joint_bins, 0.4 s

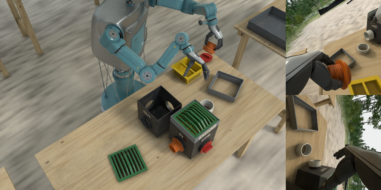R joints 66 9 -30 101 -10 -113 -10, 610 -216 276, 13 -63 -76, 98 21 0, 96, tips 15 -12 123, 21 106 124, 4 106 125. L joints 89 16 -52 78 56 -95 45, 615 68 273, -20 -15 -97, -97 13 18, 50, tips 14 -15 124, 21 -79 125, 4 -80 125. Torso joints 232. Base. Camera 818 -1261 1397, -29 56 -78, 90 43 -3

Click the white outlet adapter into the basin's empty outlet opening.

128 127 127 127 128 128 128 255 128 128 128 128 128 128 128 128 128 128 129 128 128 128 128 128 93 129 128 128 128 128 128 128 128 128 128 127 141 135
